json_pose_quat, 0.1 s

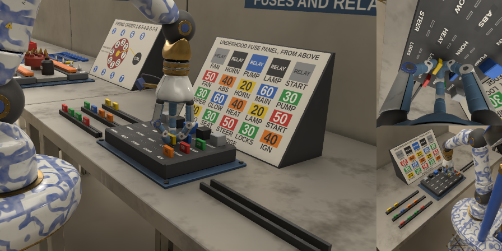R 417 -88 943, -5 -1 -100, 100 -1 -5, 3, tips 0 -13 145, 5 6 143, -5 6 143. Base. Camera -113 -846 1258, 58 76 -29, 80 -60 3
{"arm": {"position": [0.417, -0.088, 0.943], "rotation": [0.015, -0.711, -0.703, 0.022], "gripper": 0.003, "thumb": [0.000, -0.013, 0.145], "index": [0.005, 0.006, 0.143], "middle": [-0.005, 0.006, 0.143]}, "base": [0.000, 0.000, 0.000]}

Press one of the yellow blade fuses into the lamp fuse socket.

{"arm": {"position": [0.417, -0.088, 0.931], "rotation": [0.016, -0.711, -0.703, 0.022], "gripper": 0.013, "thumb": [0.000, 0.008, 0.133], "index": [-0.015, -0.009, 0.125], "middle": [0.015, -0.009, 0.126]}}
